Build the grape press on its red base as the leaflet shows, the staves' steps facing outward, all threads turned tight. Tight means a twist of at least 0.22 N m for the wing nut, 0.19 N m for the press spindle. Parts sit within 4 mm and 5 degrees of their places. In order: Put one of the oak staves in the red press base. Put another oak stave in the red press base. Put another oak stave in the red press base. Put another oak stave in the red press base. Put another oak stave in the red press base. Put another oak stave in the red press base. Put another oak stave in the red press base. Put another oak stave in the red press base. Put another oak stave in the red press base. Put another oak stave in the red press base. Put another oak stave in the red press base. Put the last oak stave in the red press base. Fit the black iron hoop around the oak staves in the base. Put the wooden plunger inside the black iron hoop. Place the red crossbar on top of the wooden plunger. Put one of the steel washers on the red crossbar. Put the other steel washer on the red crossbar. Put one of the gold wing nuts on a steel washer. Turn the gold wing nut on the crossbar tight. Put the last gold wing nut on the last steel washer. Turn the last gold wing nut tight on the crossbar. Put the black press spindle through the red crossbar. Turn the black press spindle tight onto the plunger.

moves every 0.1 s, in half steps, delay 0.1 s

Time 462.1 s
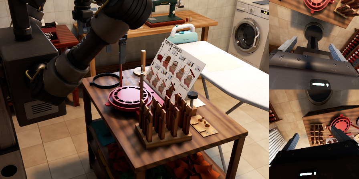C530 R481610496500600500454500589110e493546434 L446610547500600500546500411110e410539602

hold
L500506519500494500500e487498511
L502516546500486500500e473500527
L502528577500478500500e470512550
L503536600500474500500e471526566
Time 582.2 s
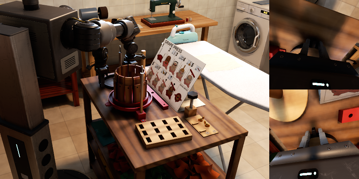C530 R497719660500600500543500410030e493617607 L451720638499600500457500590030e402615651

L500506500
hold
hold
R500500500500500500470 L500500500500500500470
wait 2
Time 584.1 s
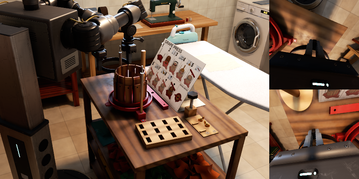C530 R493687659500600500551500414012e502593603 L449688633500600500449500586012e399594656

R459392484500474500500 L485392448500476500500e495404483
R457394482500474500500 L485394448500474500500e491402478
R457396484500474500500e484418484 L488394449500474500500e491406473
R457394482500474500500e476410483 L489394451500474500500e489404466
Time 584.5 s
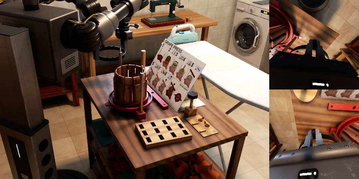C530 R485666656500600500565500424012e503577600 L446666623500600500435500576012e398575653

R457398482500476500500e473416481 L489396451500476500500e484406463
R459406484500478500500 L490406457500478500500e485422465
R466424486500482500500 L493422464500482500500e487444473
R480456492500490500500e482460489 L497454478500490500500
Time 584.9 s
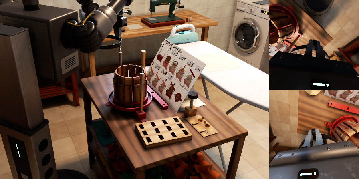C530 R476645653500600500578500437012e498560596 L444646613500600500422500563012e395557646

R493484498e488480495
Re496494499
hold
R500498500
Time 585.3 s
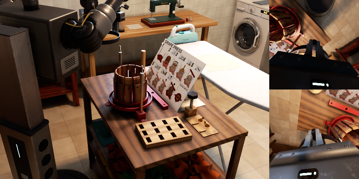C530 R474640651500600500581500441012e496555594 L444640611499600500420500559012e394553644

B500500497
B500500487
L499498498500500500500 B500500472
R504498499 B500500457
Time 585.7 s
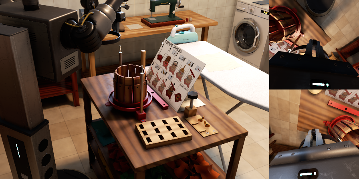C530 R475640650500600500580500440012e497555593 L444640610500600500420500561012e396553644

R507498496 L505498496 B500500445
B500500437
B500500430
B500500426
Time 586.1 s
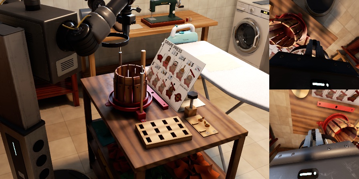C530 R492640635500600500569500428012e504555575 L455640600499600500431500572012e412553641

B500500427
R499498498 B500500430
B500500436
B499500445
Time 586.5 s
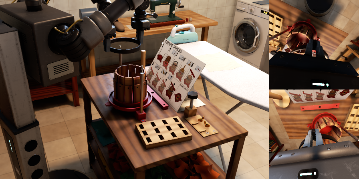C530 R510640610500600500552500415012e509555549 L467640584499600500448500585012e433553633

R496498501 B499500457
B500500471
R496498506 B500500486
R498498507 L498498507
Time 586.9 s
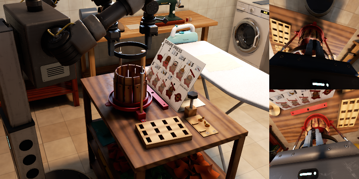C530 R519640592500600501540501408012e509555532 L472640572499600500460499592012e446553625

hold
R499498503499500498500
L499498498500498500500
hold
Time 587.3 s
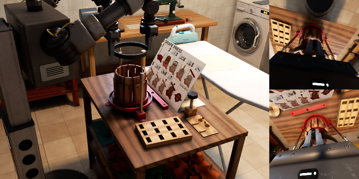C530 R519640592500600500540500408012e509555532 L472640572500600500460500592012e446553625

R499498498
hold
hold
R499532503 L499532503
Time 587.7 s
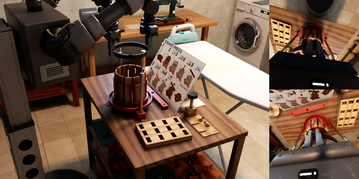C530 R519640592500600500540500408012e509555532 L472640572500600500460500592012e446553625

R499568503 L499568503
R499598504 L499596504
R502600506 L502598506
R499588503 L499586504
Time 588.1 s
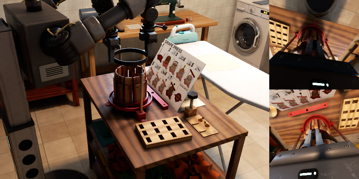C530 R519651593500600500540500408012e512563534 L472652572500600500460500592012e450561626

R496564501 L496564501
R496542499 L496544499
R497530499 L496532499
R499530498 L498532501
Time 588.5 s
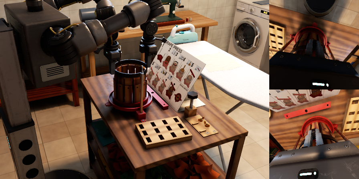C530 R519666593500600500540500408012e515573536 L472667573500600500460500592012e454572626

R499536498 L500536500
R500538500 L500538500
R500536500 L500536500e507522496
R497522499 L497522499e504512494
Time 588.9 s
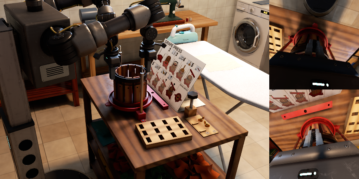C530 R519674593500600500540500408012e516578537 L472674573500600500460500592012e456577625

Le502502493
hold
hold
hold
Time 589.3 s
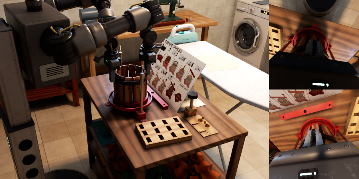C530 R518676593500600500540500408012e516580538 L472677573500600500460500592012e457579624

hold
hold
R500502500498500501513 L498500501500500500513
hold
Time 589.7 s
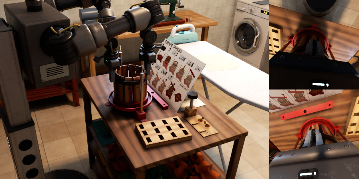C530 R519676593500600500540500408012e516579537 L472677573500600500460500592012e457579624

hold
hold
R500490500 L500484500
R500476500 L500456500
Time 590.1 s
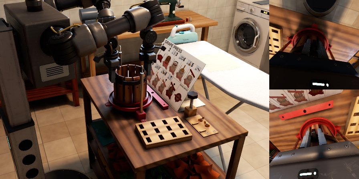C530 R519677593500600500540500408025e516580538 L472677573500600500460500592025e456579625

R499458498e495466491 L495436516
R498444494e495456485 L483432545
R503440482e500454473 L471442579
R510450465e509462457 L463460600
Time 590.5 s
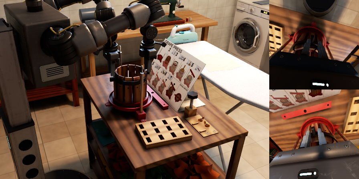C530 R519669592500600500540500408025e515574536 L471666577500600500460500592025e453570629

R517460448e515468443 L463474613501500502522
R521468434e519472433 L468476617
R520472431e517474429 L474476615
R514470431e514474431 L478472616500500500500
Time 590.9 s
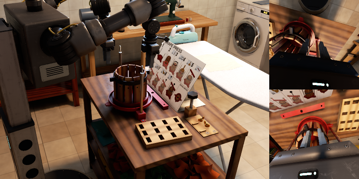C530 R522661583500600500540500408025e518567526 L464659598500600500460500592042e442565649

R502470441e508476441 L479474618
R494474456 L480474620
R493478458 L480474622
R496480449 L481474619
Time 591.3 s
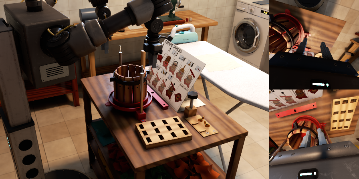C530 R523655571500600500540500408025e520562514 L459654622500600500460500592047e425562668

R502482434 L481474619e416490552
R508486426 L483474617e419488543
R509482424 L483472617e423474527
R504472427 L481474617e431478520
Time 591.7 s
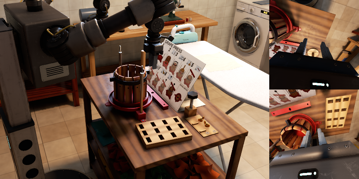C530 R523651559500600500540500408025e521560501 L456649647500600499460501592047e407560679

R497462432 L481472619e438486518
R493458433 L481474619e447496519
R494460435 L481474619e456498514
R496460434 L481474619e465498509
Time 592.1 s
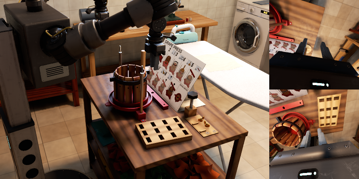C530 R523645545501600500540500408025e519556486 L452643670500600499460501592047e394557683

R496468442 L484476608e478498505
R498476454 L487478590e488496502
R499488471 L492486559
R500494487 L497494530
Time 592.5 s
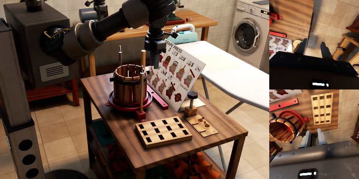C530 R522638533500600500540500408025e516553474 L449638692500600499460501592047e389557685

hold
hold
hold
L499500498 B500500499
